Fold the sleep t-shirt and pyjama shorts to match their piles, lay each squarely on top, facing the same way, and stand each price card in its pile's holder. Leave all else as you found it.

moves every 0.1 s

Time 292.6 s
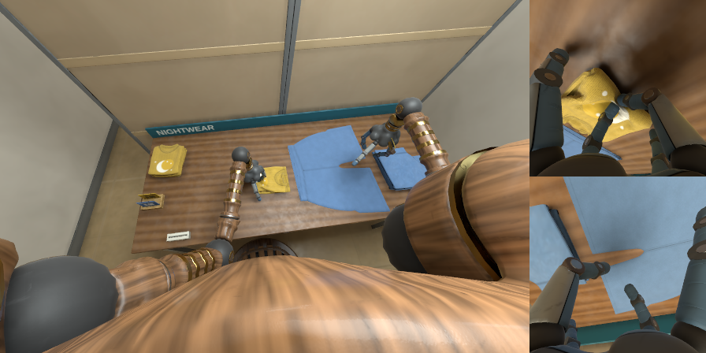C563 R639694389500600500437500578045t500467679i646500657m500532679r354500658e642627284 L487735364522597502403522489000t500512674i616500677m500493673r384500677e457669259

L499494499
L500492499
L500491499500500501500
L500489498
L501486498
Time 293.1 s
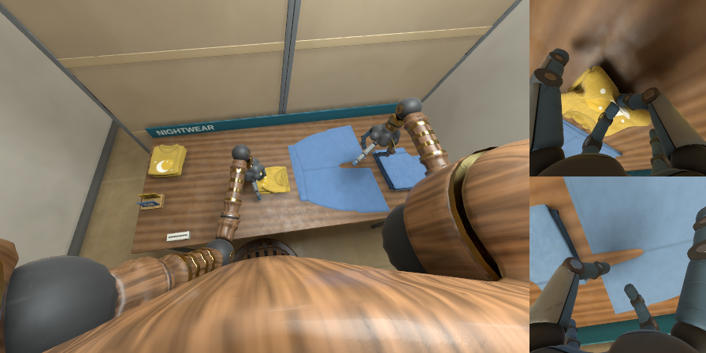C563 R639694389500600500437500578045t500467679i646500657m500532679r354500658e642627284 L487730364521598502403521489000t500512674i616500677m500493673r384500677e457669259

L501484499500500501500
L502482499
L502480499500500501500
L503479499500500502500e512497504
L504479499500500502500e514496505
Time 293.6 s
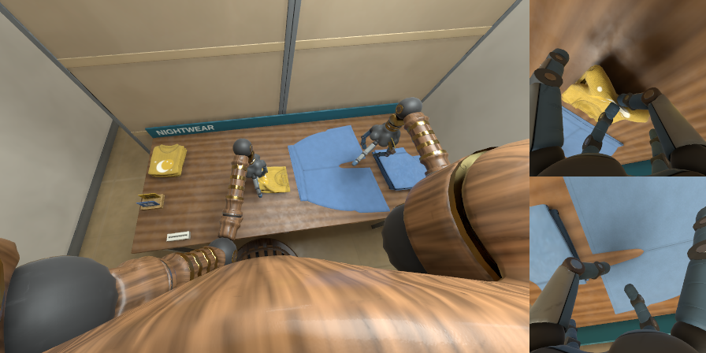C563 R639694389500600500437500578045t500467679i646500657m500532679r354500658e642627284 L489720364519598503402519489000t500512674i616500677m500493673r384500677e460668260

L505480498500500502500
L505481499499500502500
L505482499499500502500
L504484500
L504486500500500501500
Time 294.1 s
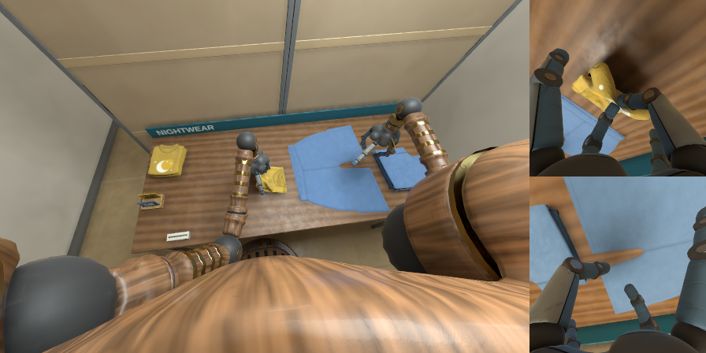C563 R639694389500600500437500578045t500467679i646500657m500532679r354500658e642627284 L492710364516599502402516488000t500512674i616500677m500493673r384500677e464667262

L504489499
L503491499500500501500
L502492499
L502493499500500501500
hold
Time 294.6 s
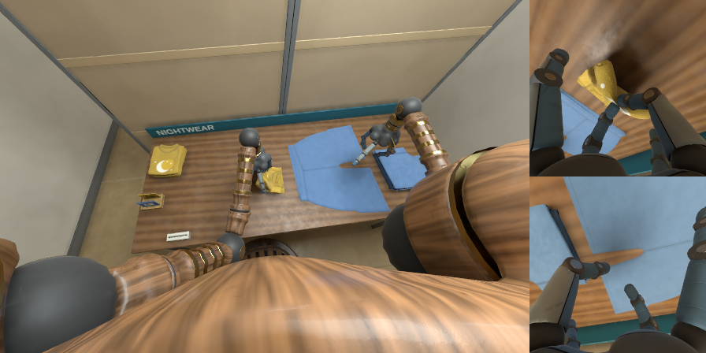C563 R639694389500600500437500578045t500467679i646500657m500532679r354500658e642627284 L494706364514599502402514488000t500512674i616500677m500493673r384500677e467666264

hold
hold
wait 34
L501495499
L503492499500500501500
L503491499
